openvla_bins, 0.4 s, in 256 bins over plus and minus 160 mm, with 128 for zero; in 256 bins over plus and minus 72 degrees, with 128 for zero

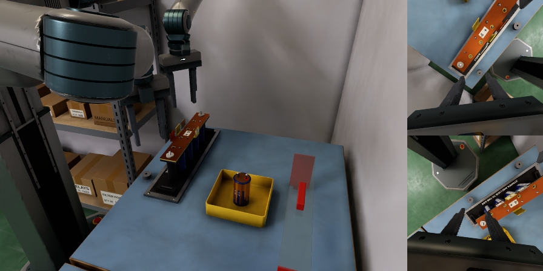R -148 4 798, 4 86 52, 89 -27 37, 62. L -68 -118 996, 4 86 51, -89 26 -36, 62. Base. Camera 557, -3 -86 -52

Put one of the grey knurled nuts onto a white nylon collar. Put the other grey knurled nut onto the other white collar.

117 178 160 126 86 103 91 118 175 164 126 86 102 91 128 128 128
